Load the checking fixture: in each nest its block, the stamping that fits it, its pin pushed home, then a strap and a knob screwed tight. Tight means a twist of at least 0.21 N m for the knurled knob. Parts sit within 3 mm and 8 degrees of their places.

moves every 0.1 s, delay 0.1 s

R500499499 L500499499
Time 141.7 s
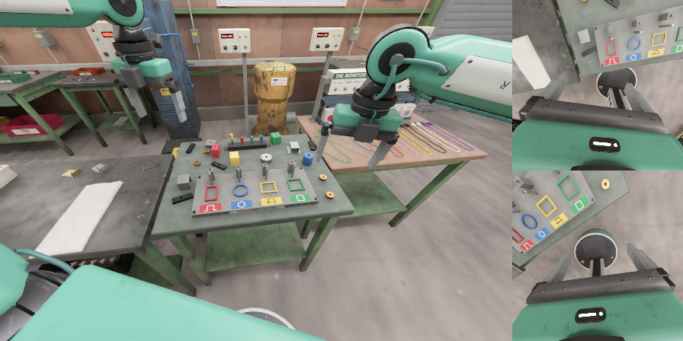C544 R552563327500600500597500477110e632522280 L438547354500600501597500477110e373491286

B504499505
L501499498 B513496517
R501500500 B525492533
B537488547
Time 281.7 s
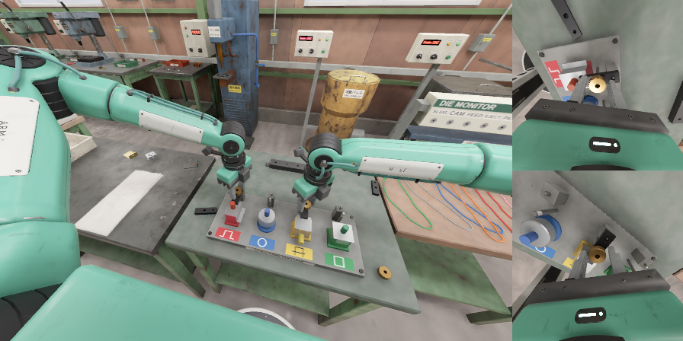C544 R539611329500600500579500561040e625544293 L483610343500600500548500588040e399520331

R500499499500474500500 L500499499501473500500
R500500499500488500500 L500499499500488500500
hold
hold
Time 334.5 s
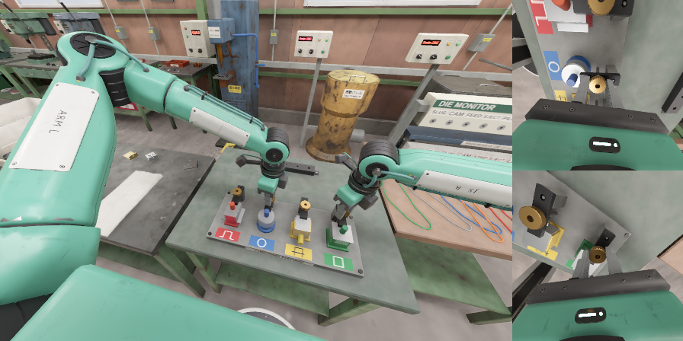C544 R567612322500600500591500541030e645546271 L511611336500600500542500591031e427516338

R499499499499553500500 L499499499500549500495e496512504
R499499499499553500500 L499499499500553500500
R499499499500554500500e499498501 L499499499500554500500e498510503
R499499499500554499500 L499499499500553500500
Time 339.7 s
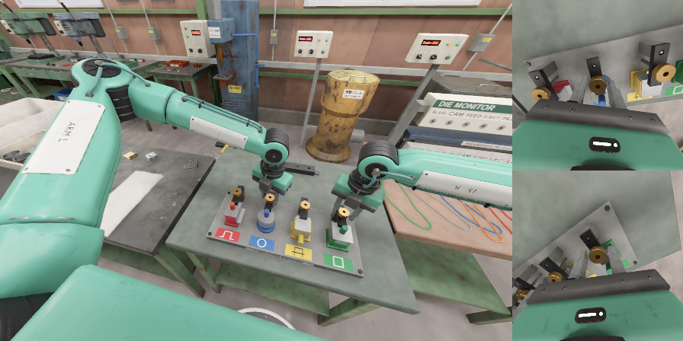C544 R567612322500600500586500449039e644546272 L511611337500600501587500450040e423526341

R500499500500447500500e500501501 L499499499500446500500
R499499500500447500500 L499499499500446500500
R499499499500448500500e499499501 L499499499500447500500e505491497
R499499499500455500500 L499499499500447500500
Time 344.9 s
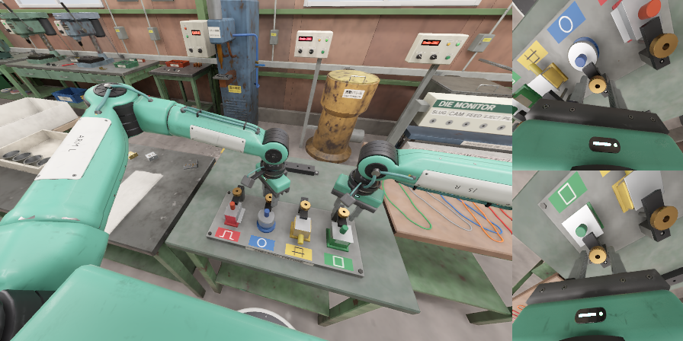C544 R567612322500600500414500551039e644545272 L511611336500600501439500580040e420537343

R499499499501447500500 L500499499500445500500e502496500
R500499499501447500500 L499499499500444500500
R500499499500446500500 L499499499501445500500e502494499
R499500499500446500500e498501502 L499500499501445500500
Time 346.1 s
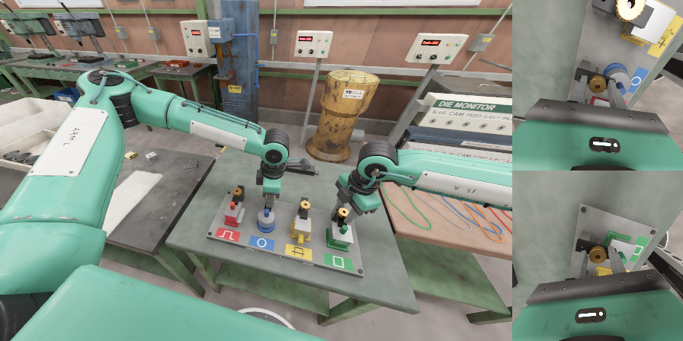C544 R567612322500600500532500405039e644546272 L511612336500600500501500400040e422531342

R499499499500446500500 L500499499500445500500
R499499499500447500500e498499502 L500499499500445500500
R500500499500447500500 L499500499500445500500e503494498
R499499499500446500500 L499499499501445500500
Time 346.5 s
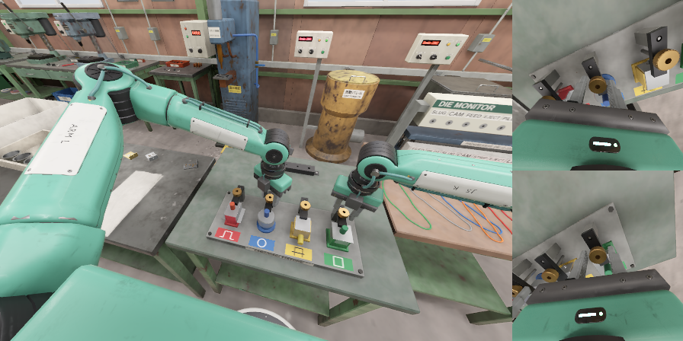C544 R567612322500600500591500458039e644546272 L511612337500600500575500434040e423527341

R499499499500447500500 L500498499501445500500
R500499499500447500500 L499500499500445500500e504492498
R500499500500448500500 L499500499500445500500
R499499499500455500500e501499500 L499499499500444500500
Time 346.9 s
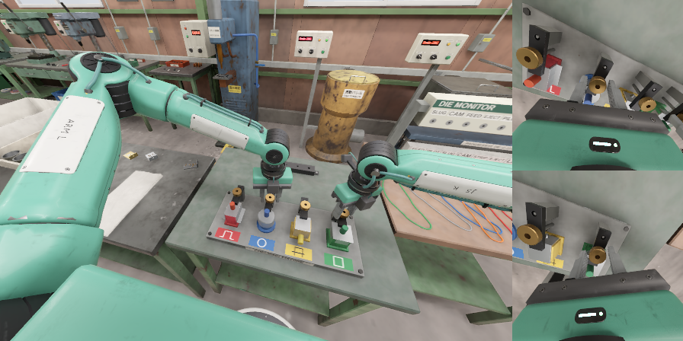C544 R567612322500600500589500546039e644547272 L511612336499600501598500522040e425522340

R499499499500466500484 L499499499500446500500
R499499499500481500500 L499499499501454499500
L500499499501465499500e503494498
L500499499500481500500
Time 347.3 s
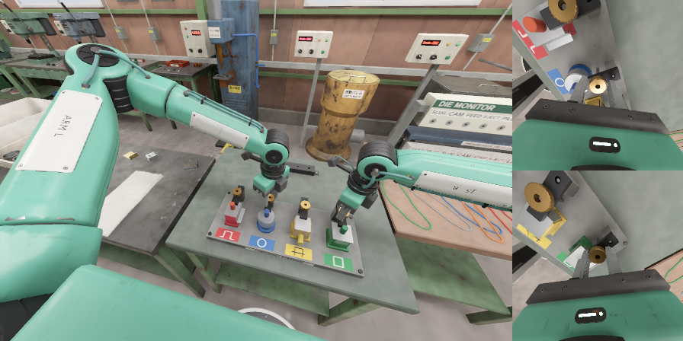C544 R567612322500600499570500572030e645547272 L511612336500600501561499579040e426519339

L500499499500494500500
L499499499500499500500
hold
L499499500
hold
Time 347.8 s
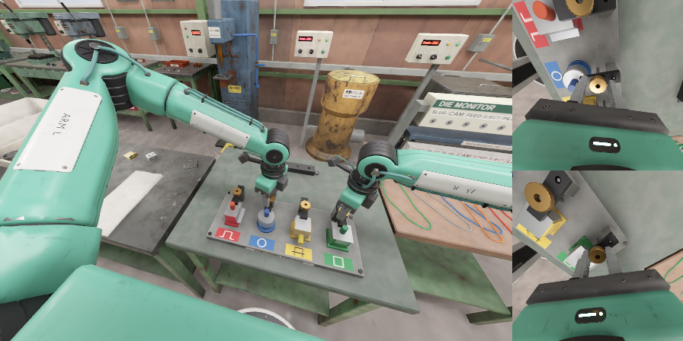C544 R567612322500600500570500571030e644547272 L511612337500600501557500582040e426519339

hold
hold
R500499499500513500500 L500500499500500500484
R500499499500527500500 L500500499500502500500
R500499499500539500500 L499499499500513500500
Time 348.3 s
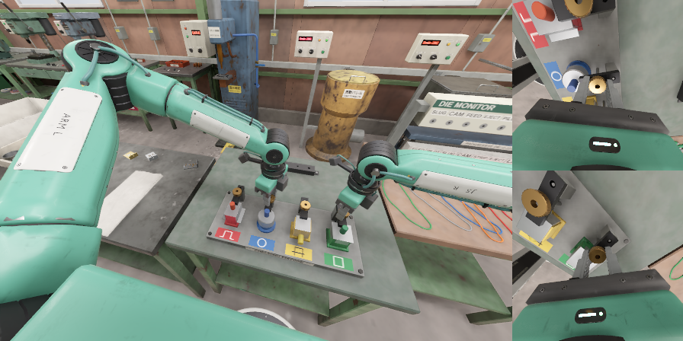C544 R567612322500600500583500556030e645547272 L511612336500600501558500582031e426519339

R499499499500547500500e499497501 L499499499500526500500
R499499499500550500500 L499499499500538500500
R499499499500551500500 L499499499500546500493e497509503
R499499499500551500500 L499499499500550500500
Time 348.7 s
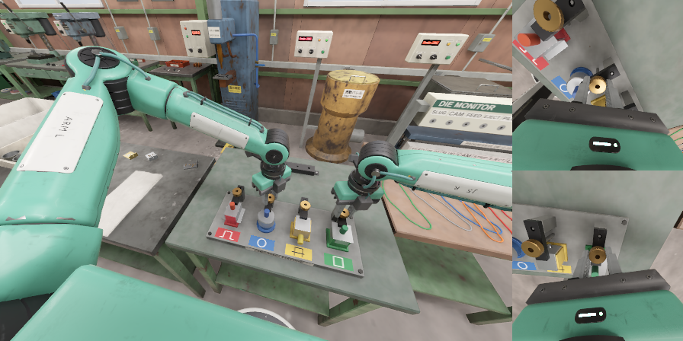C544 R567612322500600500599500486030e645546271 L511612336500600501591500541030e425522340

R499499499500551499500 L499499499500551500500e498508502
R499499499500551499500 L499499499500551500500
R499499499500551500500e499499502 L499499499500551500500e498509502
R499499499499551500500 L499499499500551500500
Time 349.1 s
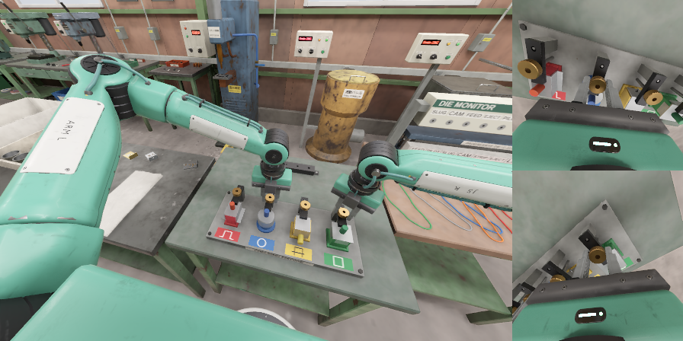C544 R567612322500600500568500427030e644546271 L511612336500600501597500475030e424524340

R499499499499552500500 L499499499500550500500e499508502
R499499499500552499500 L499499499500550500500
R499499499499551499500e498498502 L499499499500551500500e499507502
R499500500499551500500 L499499499500551500500
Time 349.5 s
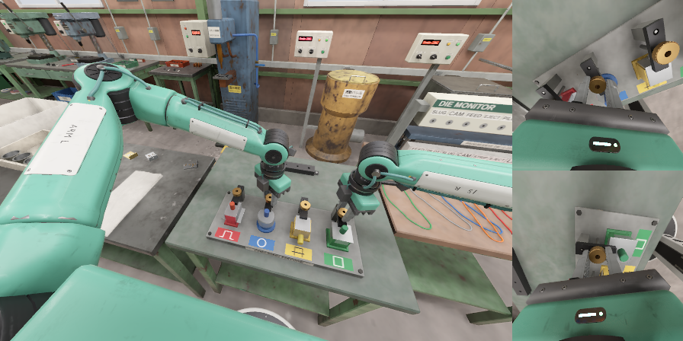C544 R567612322500600500497500400030e644546271 L511612336500600501552501415030e423528341

R499500500499551500500 L499499499500551501500
R499500500499551500500 L499499499500551501500e499507502
R499500500500552500500 L499499499500551500500
R499500500500552500500e499498502 L499499499499551500500e499505501
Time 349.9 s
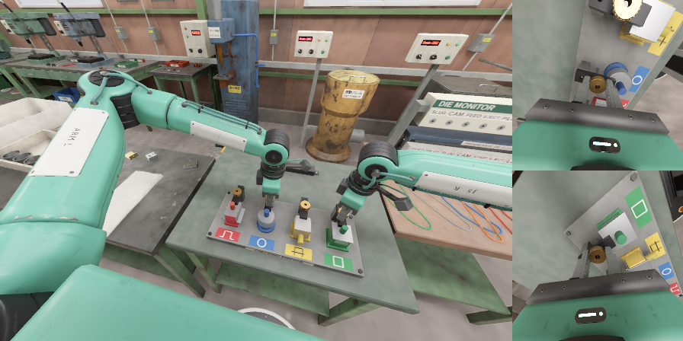C544 R567613322500600500421500438030e644546272 L511612337500600501468501405030e422532342

R499500500499551500500 L499499499499551500500
R499500500499551500500 L499499499500550500500
R499500500500551500500e499499501 L499499500500550500500e500505501
R499500500500551500500 L499499500500551500500
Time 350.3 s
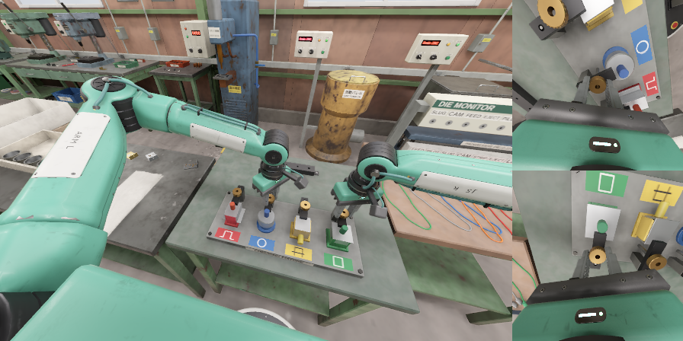C544 R567613322500600500400500501030e644546272 L511612336500600501416501445030e421534343

R499500500500550500500 L499499500500550500500
R499500500500543500500 L499499500500542500500e501502500
R499499500500534500500 L499499500500534500500
R500499500500526500500e499498501 L499499500500526500500
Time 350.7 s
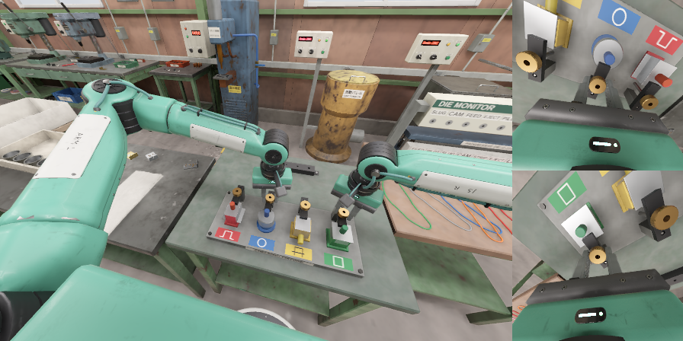C544 R567612322500600500427500569030e644545272 L511612337500600500401500516030e421535343

R500499500500522500500 L499499500500521500500
R500499500500523500500 L499499500501523500500
R500499500500526500500 L499499500500526500500
R500499500500524500500 L499499500500524500500
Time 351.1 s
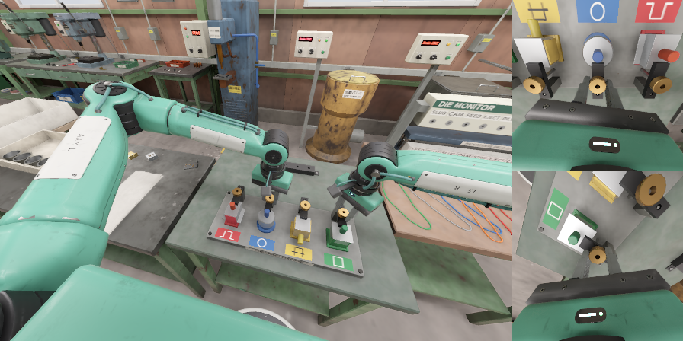C544 R567613322500600500457500590030e644545272 L511612336500600500413500550030e421537343

R500499500500519500500 L499499500500520500500
R500499500500511500500 L499499500500512500500
hold
hold
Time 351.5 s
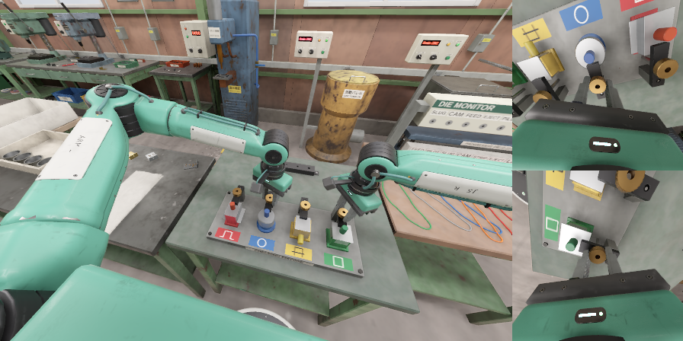C544 R567613322500600500474500596030e644545272 L511612337500600500424500565030e420538343

R500499500500507500500
R500499500500514500500e499498501
R500499500499520500500
R500499500499524500500
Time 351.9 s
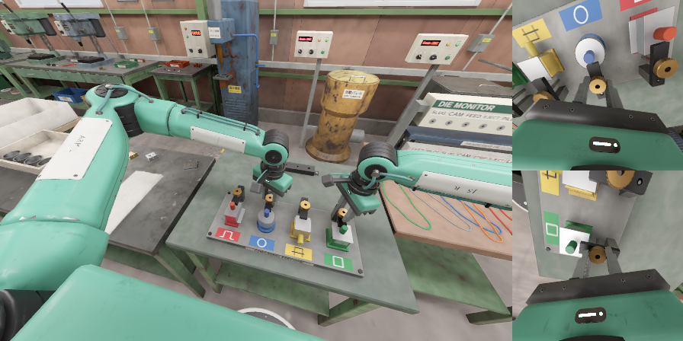C544 R567613322499600500492500600030e644545272 L511612337500600500424500565030e420538343

R500499500500523499500
R500499500500518499500
R499499500500510500500
R499499500500504500500
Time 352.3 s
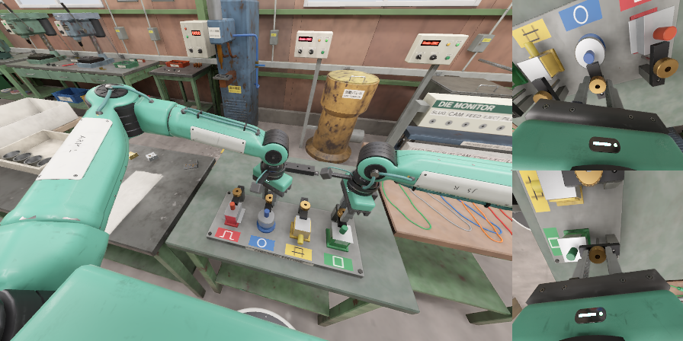C544 R567613322500600500516500599030e644545272 L511612336500600500424500565030e420538343

R499499500500502500500
hold
R499499500500501500510 L500499500500500500510
hold
hold
